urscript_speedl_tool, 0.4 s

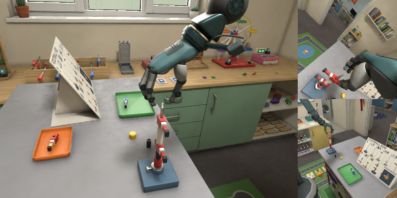R 41 221 420, -3 100 7, -98 -1 -17, 32, tips 15 23 125, 24 70 126, 7 70 125. Base. Camera 1282, 2 47 88, 100 -4 0

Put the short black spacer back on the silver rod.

speedl(in_tool([-0.136, -0.002, 0.062, 0.04, 0.09, 0.39]), a=5)
rq_move(185)
set_thumb([0.000, -0.001, 0.000])
set_index([0.000, 0.000, 0.000])
set_middle([0.000, 0.001, 0.000])
set_base([0.000, 0.000, 0.000])
